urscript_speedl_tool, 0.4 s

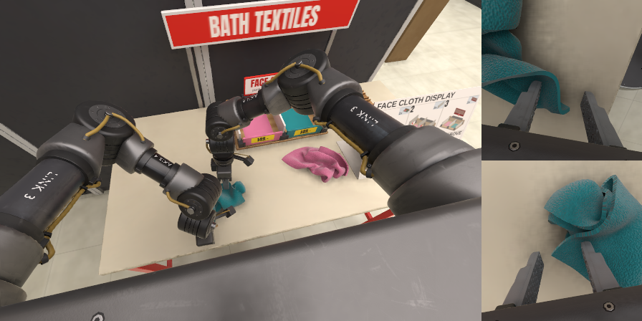R -55 686 339, 1 99 -14, 4 -14 -99, 46. L -111 700 166, -2 99 14, 18 14 -97, 48. Base. Head -12 58. Camera 720, 0 85 53, 100 0 0

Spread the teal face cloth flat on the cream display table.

speedl(in_tool([0.001, 0.000, 0.013, 0.00, 0.00, 0.00]), a=5) # right
rq_move(241) # right
speedl(in_tool([0.001, 0.001, 0.011, 0.00, 0.00, 0.00]), a=5) # left
rq_move(238) # left
set_base([0.000, 0.000, 0.000])
set_head([0.00, 0.00])
